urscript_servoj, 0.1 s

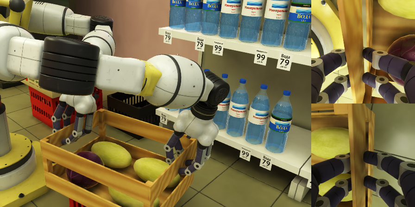R joints 111 54 -114 80 -69 77 -114, 782 -532 329, -15 19 -97, 69 -69 -24, 2, tips 29 -17 234, 29 11 233, -29 10 233, -29 -17 235. L joints 97 -13 -98 92 -79 81 56, 369 -249 331, -30 2 -95, 65 -73 -22, 2, tips 30 10 234, 29 -18 234, -29 -17 235, -29 10 233. Torso joints 155. Camera 419 -1418 991, 25 88 -40, 97 -26 3
servoj([1.9289, 0.9409, -1.9863, 1.3988, -1.2004, 1.3384, -1.9920]) # right
rq_move(253) # right
set_thumb([0.029, -0.017, 0.234]) # right
set_index([0.029, 0.011, 0.233]) # right
set_middle([-0.029, 0.010, 0.233]) # right
set_ring([-0.029, -0.017, 0.235]) # right
servoj([1.6921, -0.2268, -1.7063, 1.6080, -1.3845, 1.4052, 0.9839]) # left
rq_move(253) # left
set_thumb([0.030, 0.010, 0.234]) # left
set_index([0.029, -0.018, 0.234]) # left
set_middle([-0.029, -0.017, 0.235]) # left
set_ring([-0.029, 0.010, 0.233]) # left
set_torso([0.155])

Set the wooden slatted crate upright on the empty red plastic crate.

servoj([1.9232, 0.9432, -1.9834, 1.3944, -1.1918, 1.3369, -1.9990]) # right
set_thumb([0.029, -0.019, 0.234]) # right
set_index([0.029, 0.013, 0.233]) # right
set_middle([-0.029, 0.012, 0.233]) # right
set_ring([-0.029, -0.019, 0.235]) # right
servoj([1.6978, -0.2290, -1.7058, 1.5994, -1.3689, 1.4075, 0.9763]) # left
set_thumb([0.030, 0.012, 0.234]) # left
set_index([0.029, -0.020, 0.234]) # left
set_middle([-0.029, -0.019, 0.235]) # left
set_ring([-0.029, 0.012, 0.233]) # left
